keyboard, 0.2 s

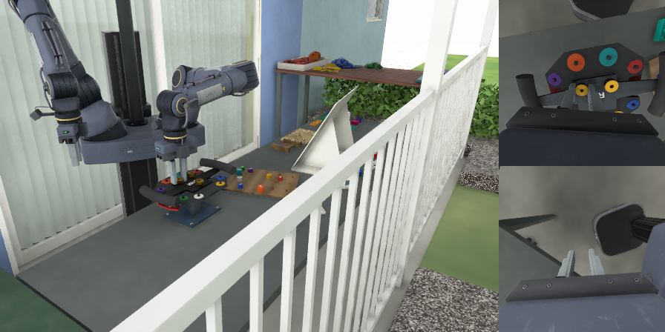R -523 439 1083, 0 100 0, -20 0 98, 27. L -207 474 1029, 0 100 0, 75 0 66, 23. Base. Camera 597, 0 39 92, 100 0 0

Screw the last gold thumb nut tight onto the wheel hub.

L> e1 x23
